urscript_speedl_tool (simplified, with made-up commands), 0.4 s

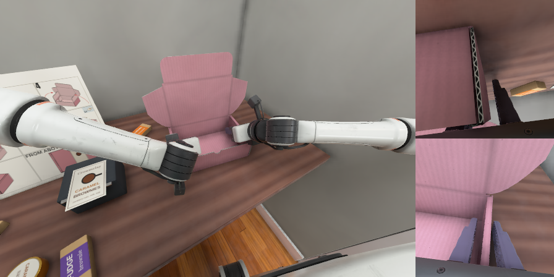R 100 362 441, -27 60 75, 94 0 34, 30. L -126 361 356, -28 59 75, -94 0 -35, 30. Base. Head -13 43. Camera 386, 0 68 73, 100 0 0

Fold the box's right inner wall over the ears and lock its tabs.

right: speedl(in_tool([0.000, 0.000, -0.001, 0.01, 0.01, -0.01]), a=5)
right: rq_move(196)
left: speedl(in_tool([-0.001, 0.001, -0.001, 0.00, 0.00, 0.00]), a=5)
left: rq_move(195)
set_base([0.000, 0.000, 0.000])
set_head([0.00, 0.00])
